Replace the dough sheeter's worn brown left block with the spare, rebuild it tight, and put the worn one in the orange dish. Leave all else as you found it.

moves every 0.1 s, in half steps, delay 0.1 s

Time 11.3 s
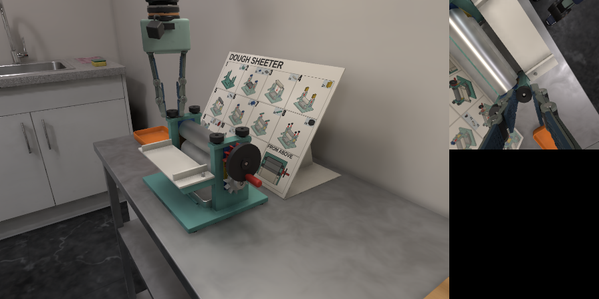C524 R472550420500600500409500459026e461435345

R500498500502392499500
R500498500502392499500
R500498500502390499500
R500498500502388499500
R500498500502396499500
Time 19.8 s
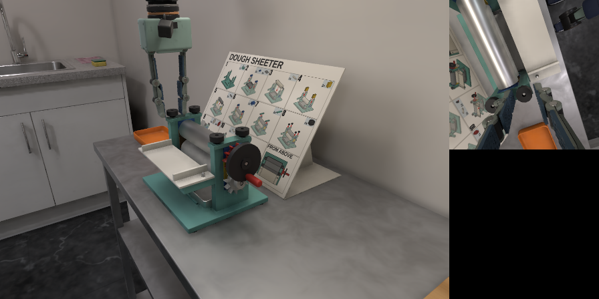C524 R472550420500600501406500465037e460434345

R500500500498608501500e477492513
R500500500500608500500
R502500499500610500500
R498500501500610500500
R500500500500610500500
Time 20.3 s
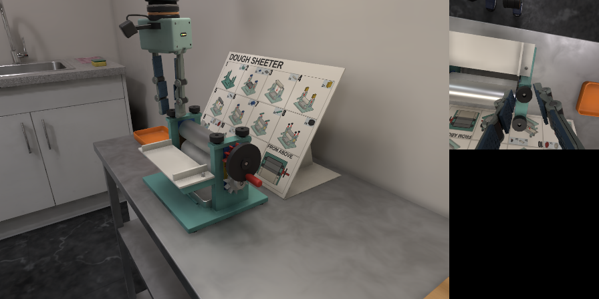C524 R472550420500600500430500571037e450431350

R500500500500610500500
R500500500500610500500
R500500500500610500500
R500500500500610500500
R500500500500608500500
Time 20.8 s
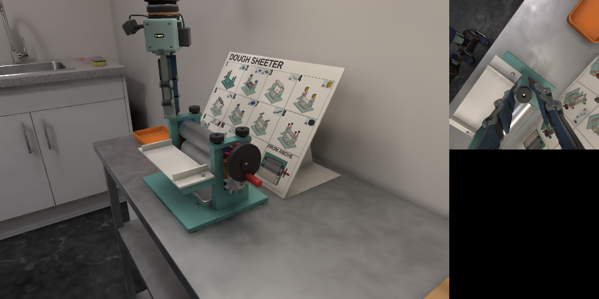C524 R472550420500600500517500598036e444430352

R500500500500606500500e483500507
R500500500500608500500
R502500499500612500500
R500500500500610500500
R500500500500608500500
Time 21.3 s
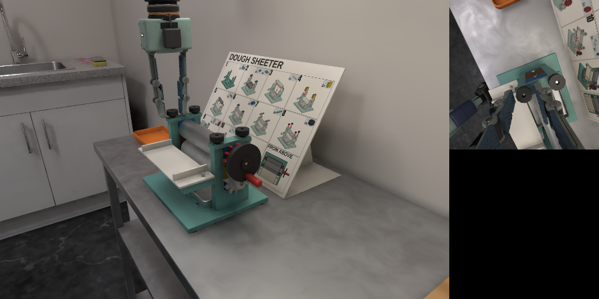C524 R472550420500600500594500535037e439430355

R500500500500602500500
R500500500500562500500
hold
R500500500500502500500
hold
